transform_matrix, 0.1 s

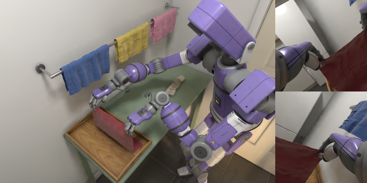R 662 -185 215, 45 15 -88, 84 26 47, 0, tips 14 44 122, 21 54 125, 4 57 124, -12 51 120. L 527 13 215, 46 12 -88, -81 -36 -47, 0, tips 16 -42 123, 22 -53 125, 4 -52 124, -12 -46 121. Base. Camera 620 554 972, -19 -71 -68, -96 28 -2
right matrix: -0.296 0.844 0.447 0.662 0.955 0.257 0.147 -0.185 0.009 0.471 -0.882 0.215; gripper: 0.000; thumb: 0.014 0.044 0.122; index: 0.021 0.054 0.125; middle: 0.004 0.057 0.124; ring: -0.012 0.051 0.120
left matrix: 0.370 -0.807 0.460 0.527 -0.927 -0.356 0.121 0.013 0.066 -0.471 -0.879 0.215; gripper: 0.000; thumb: 0.016 -0.042 0.123; index: 0.022 -0.053 0.125; middle: 0.004 -0.052 0.124; ring: -0.012 -0.046 0.121
base: 0.000 0.000 0.000

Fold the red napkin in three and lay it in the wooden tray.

right matrix: -0.300 0.846 0.441 0.662 0.954 0.261 0.147 -0.186 0.009 0.465 -0.885 0.213; thumb: 0.016 0.052 0.119; index: 0.020 0.047 0.122
left matrix: 0.371 -0.810 0.455 0.527 -0.926 -0.357 0.119 0.013 0.066 -0.466 -0.882 0.213; thumb: 0.016 -0.052 0.119; index: 0.020 -0.044 0.122; middle: 0.004 -0.050 0.124
